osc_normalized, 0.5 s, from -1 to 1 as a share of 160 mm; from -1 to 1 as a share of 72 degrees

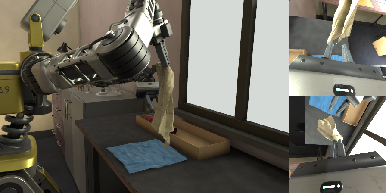R 397 -289 383, 37 1 -93, 77 56 31, 2. L 413 -210 216, -13 -81 -57, -99 15 0, 28. Base. Camera -2 -935 414, 44 88 -18, 89 -45 1

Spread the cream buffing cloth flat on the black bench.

[0.000, 0.000, 0.000, 0.000, 0.000, 0.000, 0.91, -0.033, -0.204, -0.037, 0.001, -0.002, -0.003, 0.59, 0.000, 0.000, 0.000]
